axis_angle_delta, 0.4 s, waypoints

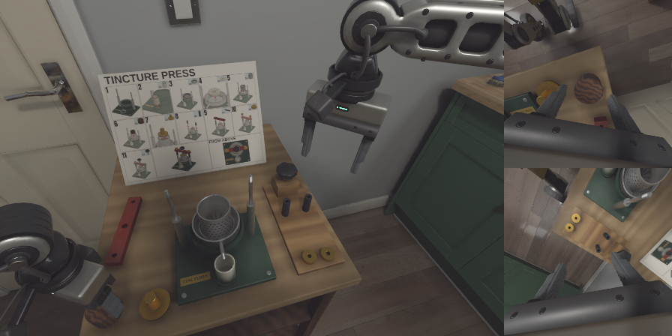R 404 -241 1038, 0 1 -100, 71 71 1, 78. L 338 201 857, -1 0 -100, 51 86 0, 72. Base. Camera 120 -22 1317, 71 -19 -68, -26 -97 0

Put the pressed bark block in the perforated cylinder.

right position: -0.4 -3.5 -2.1; rotation: -0.91 0.40 -0.04 0.3
left position: 0.0 0.0 0.0
base: 0.0 0.0 0.0
